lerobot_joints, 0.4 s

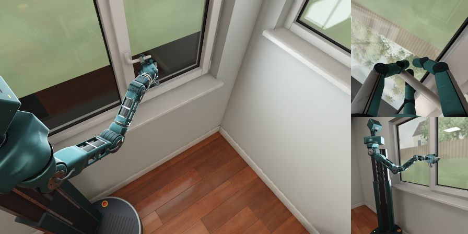R joints -74 45 80 1 -40 -92, 185 724 1325, -42 90 -9, -91 -42 3, 12, tips 0 -9 152, 14 8 152, -15 8 152. Torso joints 811. Camera 514 -181 2115, -9 58 -81, 98 20 3
{"j1.pos": -74.3, "j2.pos": 45.0, "j3.pos": 79.5, "j4.pos": 0.5, "j5.pos": -39.6, "j6.pos": -92.2, "grip.pos": 8, "thumb_x.pos": 0.0, "thumb_y.pos": -9.5, "thumb_z.pos": 151.8, "index_x.pos": 13.9, "index_y.pos": 8.0, "index_z.pos": 152.2, "middle_x.pos": -14.5, "middle_y.pos": 8.4, "middle_z.pos": 152.1, "t1.pos": 811.4}

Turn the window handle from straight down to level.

{"j1.pos": -73.7, "j2.pos": 45.2, "j3.pos": 81.0, "j4.pos": 3.3, "j5.pos": -34.1, "j6.pos": -97.7, "grip.pos": 5, "thumb_x.pos": 0.0, "thumb_y.pos": -13.5, "thumb_z.pos": 153.7, "index_x.pos": 13.4, "index_y.pos": 8.2, "index_z.pos": 152.1, "middle_x.pos": -6.9, "middle_y.pos": 3.6, "middle_z.pos": 148.2, "t1.pos": 812.3}
